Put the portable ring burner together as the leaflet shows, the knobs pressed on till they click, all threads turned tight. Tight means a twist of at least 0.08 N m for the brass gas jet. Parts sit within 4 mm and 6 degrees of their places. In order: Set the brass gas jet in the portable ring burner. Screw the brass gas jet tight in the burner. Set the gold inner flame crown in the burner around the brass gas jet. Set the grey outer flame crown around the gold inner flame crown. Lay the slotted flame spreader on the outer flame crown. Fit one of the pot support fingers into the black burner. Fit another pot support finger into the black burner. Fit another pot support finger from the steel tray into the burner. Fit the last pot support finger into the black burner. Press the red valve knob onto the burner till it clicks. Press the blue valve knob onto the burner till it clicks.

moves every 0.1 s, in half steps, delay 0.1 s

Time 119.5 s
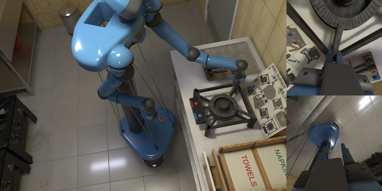C556 R465905460500600500463500407044e391851491 L615899517500600501419500559013e540838547

hold
L500502500500500500515
hold
hold
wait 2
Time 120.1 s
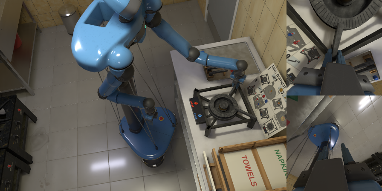C556 R465905460500600500463500407044e391851491 L615899517501600501419500559028e540838546

hold
L500488500
L498468500
L497452505500492500500
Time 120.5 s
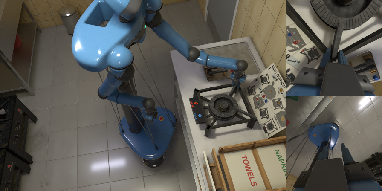C556 R465905460500600500463500407044e391851491 L615897517501600501419500559028e540838547

L495444513500480498503
L485454538499456494500
L470476572498430490500
L461498590497412486500
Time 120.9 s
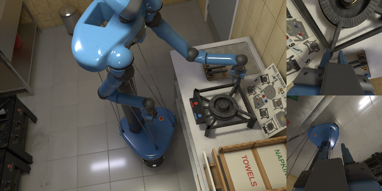C556 R465905460500600500463500407044e391851491 L612887523504600500407504538031e535845551

L461512590495406485500
L464522583493406485500
L467526578489406486500
L468526574487408484500
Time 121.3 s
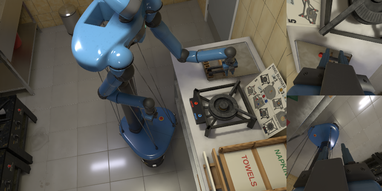C556 R465905460500600500463500407044e391851491 L604890542515599502406515468031e520856561

L468524574485408485500
L467526576483408485500
L467530578480408484500
L467534578478412484500
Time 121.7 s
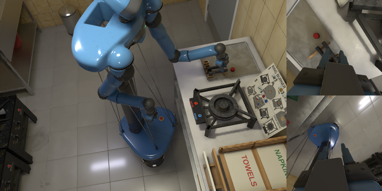C556 R465905460500600500463500407044e391851491 L598895559525597503451515414031e505863568

L465540579476418484500
L471542567481434488500
L481542545486456491500
L491534524493476495500
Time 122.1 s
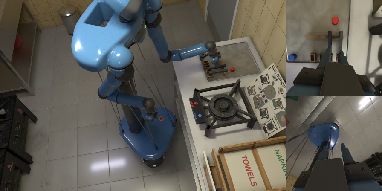C556 R465905460500600500463500407044e391851491 L591904574533594504506502400031e493866571

L496524509
L500514500
L500508498500500500500
hold
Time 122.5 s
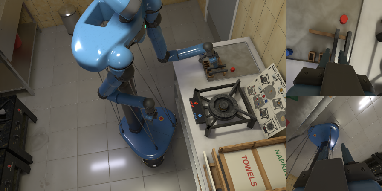C556 R465905460500600500463500407044e391851491 L590909576534594504513500401031e491866572

hold
hold
L500512500
L500524500
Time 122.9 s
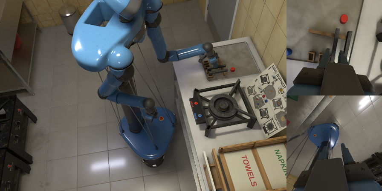C556 R465905460500600500463500407044e391851491 L590910576534594504513500401031e491866572

L498530500
L498530500
L500524500
L500518500
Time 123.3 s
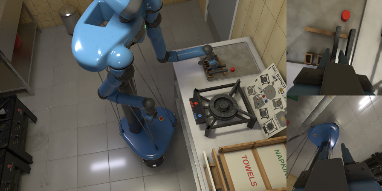C556 R465905460500600500463500407044e391851491 L590917576534594504513500401031e490866572

hold
hold
hold
L500500500500500500469
hold
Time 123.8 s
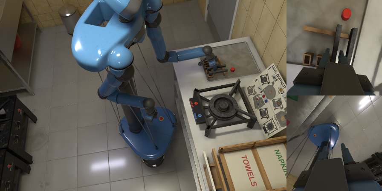C556 R465905460500600500463500407044e391851491 L590918576534594504513500401031e490866572

hold
hold
hold
hold
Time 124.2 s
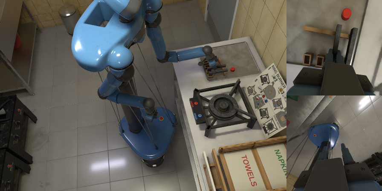C556 R465905460500600500463500407044e391851491 L590918576534594504513500401013e490866572

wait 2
L500484500
L500472500
L500466500
L500462498
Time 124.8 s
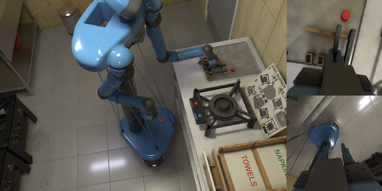C556 R465905460500600500463500407044e391851491 L590914576534594504513500401013e490866572

L497458495500502500500
L493452487500506500500
L482440463500514502500
L471432437500520502500
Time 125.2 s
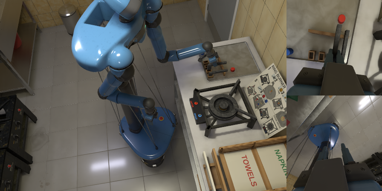C556 R465905460500600500463500407044e391851491 L588903572534594503507500400013e490866571

L461430418500528502500
L455434409500532502500
L453440401498534502500
L452448398498538502500
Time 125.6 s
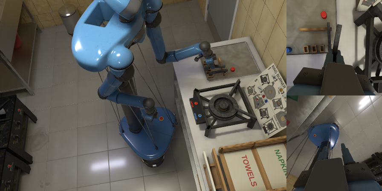C556 R465905460500600500463500407044e391851491 L579888553532595496485501401013e488866569

L450458396498538502500
L448468394498538500500
L447480392498536498500
L447488390500534498500
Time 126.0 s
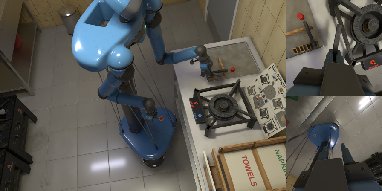C556 R465905460500600500463500407044e391851491 L568881530530594486458500409013e487866567

L450496394500530498500
L454504405498524498500
L465514428498516500500
L476518452498510500500
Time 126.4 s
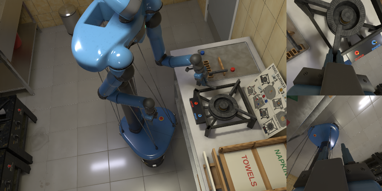C556 R465905460500600500463500407044e391851491 L558882510528594481443501418013e487866565

L487518476
L495516495
L500510500
L500506500
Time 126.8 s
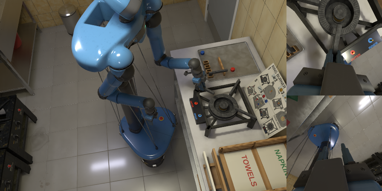C556 R465905460500600500463500407044e391851491 L556886507527594480441500419013e486866566

hold
hold
hold
L500500502
L498502502500502500500
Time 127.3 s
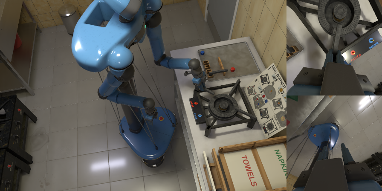C556 R465905460500600500463500407044e391851491 L556886507527594480441500419013e485866566

L498504502
L498506500
L498506500
L498506500500500502500
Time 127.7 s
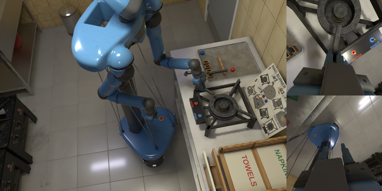C556 R465905460500600500463500407044e391851491 L556888508527594480440500420013e485866566

L498506502
L500508502
L500508500
L498508500
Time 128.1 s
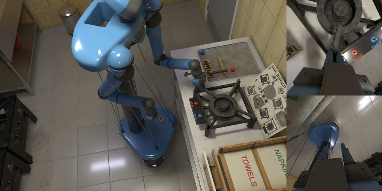C556 R465905460500600500463500407044e391851491 L556890508526594480440500420013e484866567

L498508500
L498510500
L498510500
L498508502
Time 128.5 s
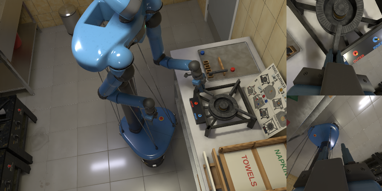C556 R465905460500600500463500407044e391851491 L556892508526594480440500420013e483866567

L498508502
L498510500
L498510500
L498508500
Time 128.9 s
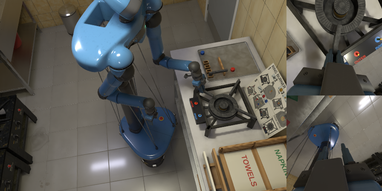C556 R465905460500600500463500407044e391851491 L556895508527594480440500420013e483867568

L498508502
L498508502
L498508500
L498510500
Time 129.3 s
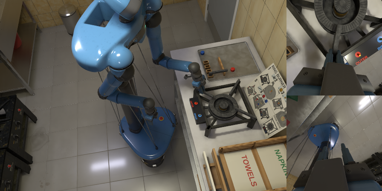C556 R465905460500600500463500407044e391851491 L556897508527594480440500420013e482867569

hold
L498502502
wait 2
L500498500500500500500
hold
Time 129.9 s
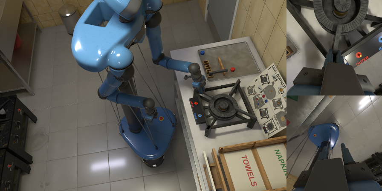C556 R465905460500600500463500407044e391851491 L556898508526594480440500420013e482867569

hold
hold
L500500500500500500515
hold
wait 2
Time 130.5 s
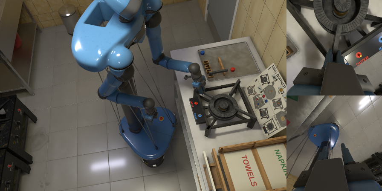C556 R465905460500600500463500407044e391851491 L556898508526594480440499420022e482867569

L500492500
L498476500
L501460504500498500500
L506450511501494504500
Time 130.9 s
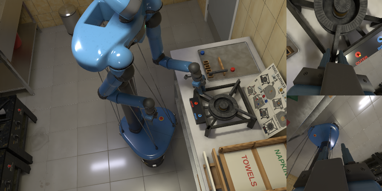C556 R465905460500600500463500407044e391851491 L556894508526594480440499420028e483866568

L518452529502488508503
L539472561500480512500
L555496589501472516500
L561518600504464518500
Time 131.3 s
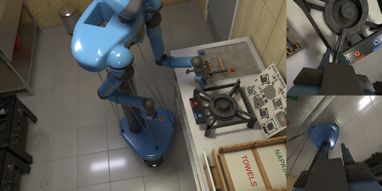C556 R465905460500600500463500407044e391851491 L560886515523596482448497415028e488866565

L562530602504460520500
L560536602506458519500
L559538600508458517500
L559542598508460517500
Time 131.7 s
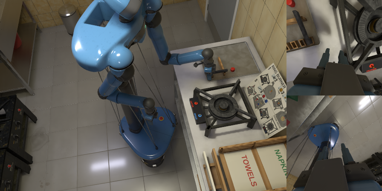C556 R465905460500600500463500407044e391851491 L576893540512599491479494402031e499864566

L558544594507462515500
L553546587509466513500
L544548573508474509500
L530546549505482505500
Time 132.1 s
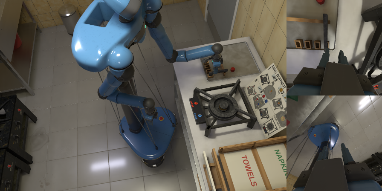C556 R465905460500600500463500407044e391851491 L588903559502600498507498400031e510861569

L518538527505490503500
L506526509
L500514500
L500506498500500498500
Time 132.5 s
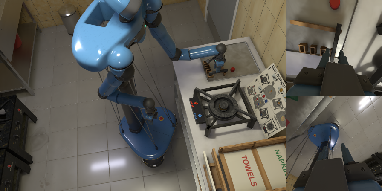C556 R465905460500600500463500407044e391851491 L591910565499600500513500401031e512861569

L500504500
hold
hold
hold
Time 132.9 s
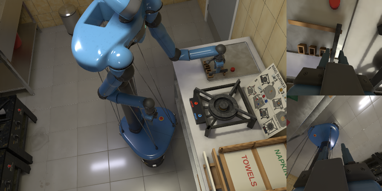C556 R465905460500600500463500407044e391851491 L591911565500600500513500401031e511861569

L498510500
L498522500
L498530502
L500530502
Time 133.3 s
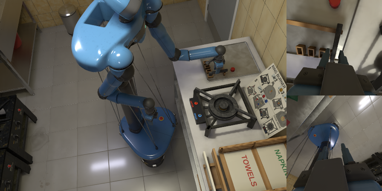C556 R465905460500600500463500407044e391851491 L591915565500600500513500401031e511861569

L500524500
L500516500
hold
hold
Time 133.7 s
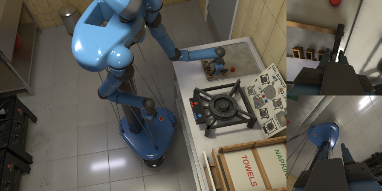C556 R465905460500600500463500407044e391851491 L591919565500600500513500401031e511861569

L500500500500500500469
L500500500
hold
hold
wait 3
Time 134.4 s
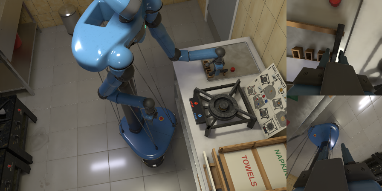C556 R465905460500600500463500407044e391851491 L591919565500600500513500401020e511861569

hold
hold
hold
L500484500
L500470500
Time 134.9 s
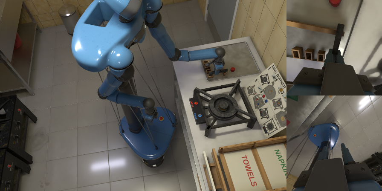C556 R465905460500600500463500407044e391851491 L591919565500600500513500401013e511861569

L500462500
L500460498
L498454490500498500500
L495446476500496500500
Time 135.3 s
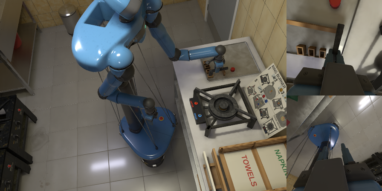C556 R465905460500600500463500407044e391851491 L591911564500600500513500401013e511861569

L490436449499490496500
L486428421498484492500
L482428404495482485500
L481430396490480480500
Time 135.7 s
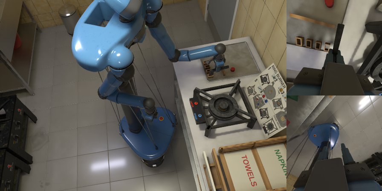C556 R465905460500600500463500407044e391851491 L588896551505600499522498402013e509861565

L480434392488478480500
L481436389484478481500
L481440388481476486500
L481446386482476490500
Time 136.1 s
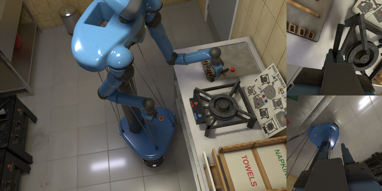C556 R465905460500600500463500407044e391851491 L584882528521597492537484408013e506862559

L478454382483476495500
L475464379482476502500
L473478379486476509500
L473488377490478512500
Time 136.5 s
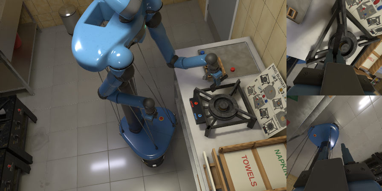C556 R465905460500600500463500407044e391851491 L578873502524596484553473420013e509859549

L471500377495478517500
L469510380502478520500
L470516382509478523500
L468520384515480525500
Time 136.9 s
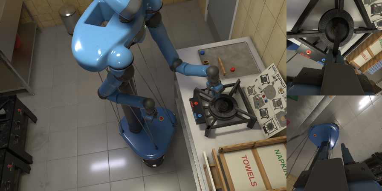C556 R465905460500600500463500407044e391851491 L572875475514598487569481430013e515850532

L470526392517482521500
L474532403515484515500
L482536430508490509500
L490534459502494502500
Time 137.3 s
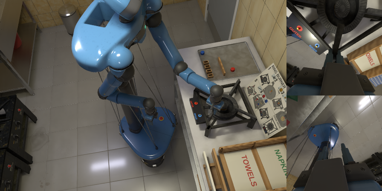C556 R465905460500600500463500407044e391851491 L565881452500600500579500439013e519836515

L497528484
L502518498
L502510502498500500500
L500504502
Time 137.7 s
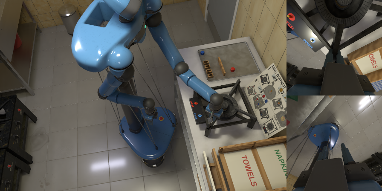C556 R465905460500600500463500407044e391851491 L564887449500600500580500441013e519834514

hold
L500500500
hold
hold
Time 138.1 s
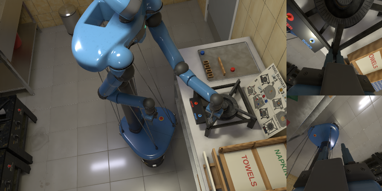C556 R465905460500600500463500407044e391851491 L564888449500600500580500441013e519835514

hold
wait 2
L500500500
L500504500500500502500
L500506502
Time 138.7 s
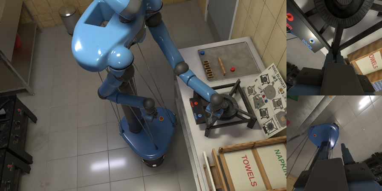C556 R465905460500600500463500407044e391851491 L564888449500600500580500441013e519834514

L500504502500500502500
L500506502
L500508500
L498508500
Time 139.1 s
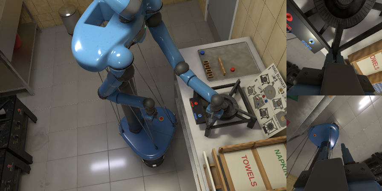C556 R465905460500600500463500407044e391851491 L565890449499600500580501441013e519834514

L498508500
L500508500
L500508500
L500508500
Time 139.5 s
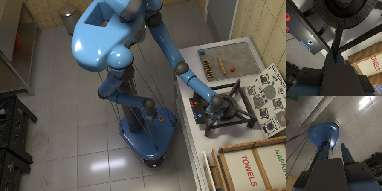C556 R465905460500600500463500407044e391851491 L565892449499600500580501441013e519834514

L500508500
L500508500
L500508500
L498508500
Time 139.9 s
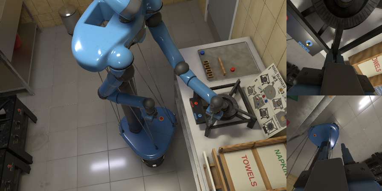C556 R465905460500600500463500407044e391851491 L565895449499600500580501441013e519834514

L500508500
L500508500
L500508500
L498508500
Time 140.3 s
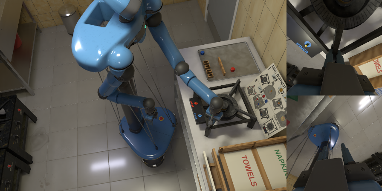C556 R465905460500600500463500407044e391851491 L565897449499600500580501441013e519834514

L500508500
hold
hold
hold
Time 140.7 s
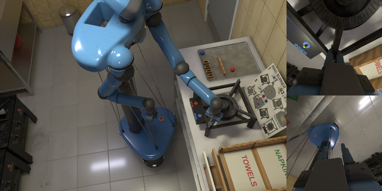C556 R465905460500600500463500407044e391851491 L565899449499600500580501440013e519834514

L498500502500500500515
hold
hold
L500500500
hold
